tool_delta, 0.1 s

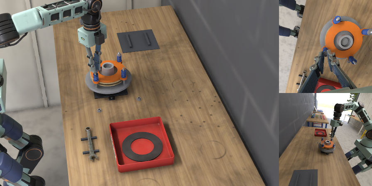R -184 1076 1499, 0 100 1, 70 0 72, 13. Base. Camera 1231, 0 63 78, 100 1 0

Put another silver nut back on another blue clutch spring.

R500500502500500500496 B500500500
